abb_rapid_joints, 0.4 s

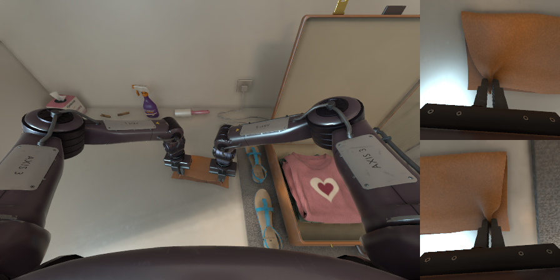R joints 84 11 -124 81 -55 3 -9, 447 -53 29, -7 1 -100, -17 -99 0, 4. L joints 81 24 -117 78 -60 0 136, 481 141 30, -6 1 -100, -17 -99 0, 8. Torso joints 801. Base. Head 0 52. Camera 133 1 725, 62 0 -79, 0 -100 0
T_ROB_R: MoveAbsJ [84.4,11.3,-124.4,81.0,-54.7,3.3,-8.7], vmax, fine, tool0;
T_ROB_R: g_MoveTo 4.3;
T_ROB_L: MoveAbsJ [80.7,23.8,-117.3,78.1,-60.3,0.4,135.9], vmax, fine, tool0;
T_ROB_L: g_MoveTo 8.1;
Set_torso [800.9];
Set_base [0.0,0.0,0.0];
Set_head [0.1,51.7];

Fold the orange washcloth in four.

T_ROB_R: MoveAbsJ [83.9,11.4,-124.5,81.9,-55.0,2.7,-8.1], vmax, fine, tool0;
T_ROB_R: g_MoveTo 0.0;
T_ROB_L: MoveAbsJ [80.2,24.2,-117.5,79.1,-60.5,-1.0,137.0], vmax, fine, tool0;
T_ROB_L: g_MoveTo 6.8;
Set_base [0.0,-0.1,0.0];
Set_head [0.2,51.7];
